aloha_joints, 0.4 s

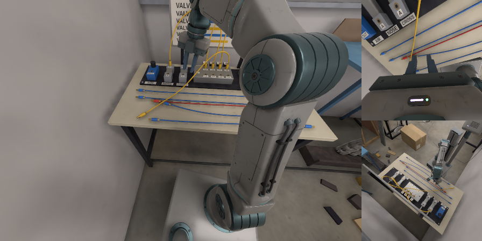R joints -20 17 9 72 6 90 41, 494 255 174, -5 14 -99, -22 -97 -13, 25. Torso joints 251. Base. Camera -5 168 454, 59 14 -79, 24 -97 0
[-0.346, 0.305, 0.161, 1.255, 0.106, 1.564, 0.720, 0.23, 0.251, 0.000, 0.000, 0.000]

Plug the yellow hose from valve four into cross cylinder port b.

[-0.433, 0.357, 0.213, 1.262, 0.260, 1.637, 0.952, 0.23, 0.251, 0.000, 0.000, 0.000]
